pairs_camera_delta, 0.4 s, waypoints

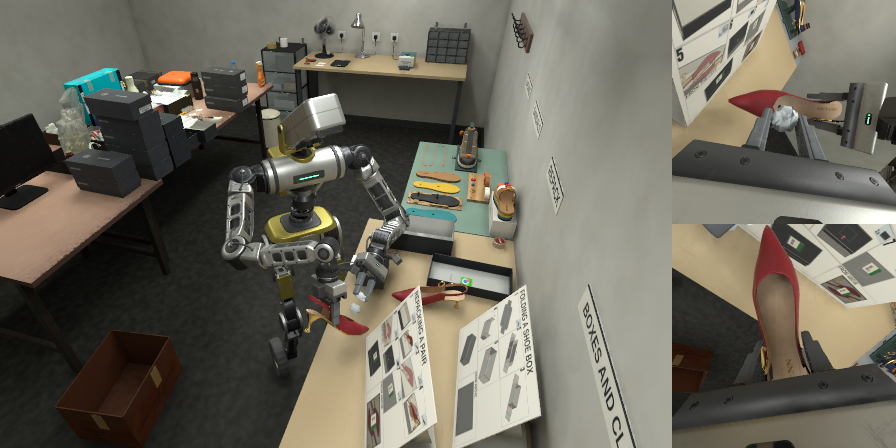R -20 271 1184, 2 96 29, 61 21 -76, 48. L 78 218 1259, -36 81 -47, -64 -58 -50, 34. Base. Camera 1141, -1 -81 -59

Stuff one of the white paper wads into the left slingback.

R: position x=-1 y=+1 z=-2 rotation rx=-0.1 ry=+0.1 rz=-0.1 grip=-10 | L: position x=-24 y=+15 z=-19 rotation rx=-2.2 ry=+0.5 rz=+1.0 grip=-2 | base forward=+0 left=+0 turn_left=+0.0
